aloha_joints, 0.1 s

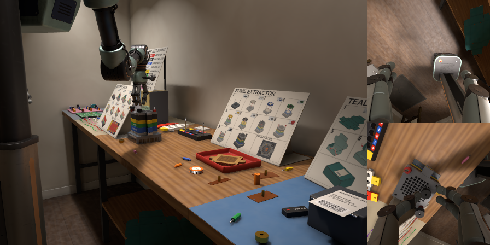R joints 24 -2 85 -2 -109 -165, 539 -225 200, 0 0 -100, -97 26 0, 29, tips 0 -24 145, 12 22 146, -12 22 146. L joints -5 24 123 27 -115 104, 367 309 221, 0 0 -100, 0 -100 0, 126, tips 0 75 145, 12 -74 147, -12 -74 147. Torso joints 892. Base. Camera -797 -615 350, 97 13 -18, 14 -99 0
[-0.089, 0.424, 2.151, 0.470, -2.008, 1.823, 1.00, 0.000, 0.075, 0.145, 0.012, -0.074, 0.147, -0.012, -0.074, 0.147, 0.419, -0.032, 1.486, -0.028, -1.900, -2.878, 0.23, 0.000, -0.024, 0.145, 0.012, 0.022, 0.146, -0.012, 0.022, 0.146, 0.892, 0.000, 0.000, 0.000]

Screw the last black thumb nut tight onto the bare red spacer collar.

[-0.089, 0.425, 2.151, 0.471, -2.007, 1.823, 1.00, 0.000, 0.075, 0.145, 0.012, -0.074, 0.147, -0.012, -0.074, 0.147, 0.421, -0.032, 1.483, -0.029, -1.899, -2.877, 0.23, 0.000, -0.023, 0.145, 0.012, 0.022, 0.147, -0.012, 0.022, 0.146, 0.892, 0.000, 0.000, 0.000]
